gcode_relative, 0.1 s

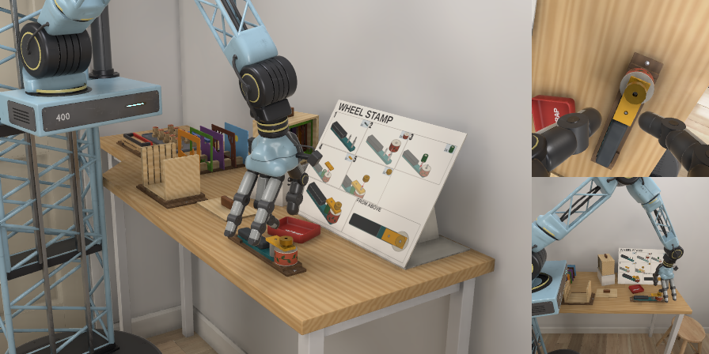R 745 104 115, -3 19 -98, 10 -98 -19, 37, tips 0 -31 176, 30 125 157, 0 29 178, -30 125 157. Base. Camera 1678 -856 609, -68 67 -30, 70 71 0

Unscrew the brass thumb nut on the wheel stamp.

G91 G1 X5.4 Y3.1 Z-2.0 A-2.8 B-0.5 C-1.6 S36.7
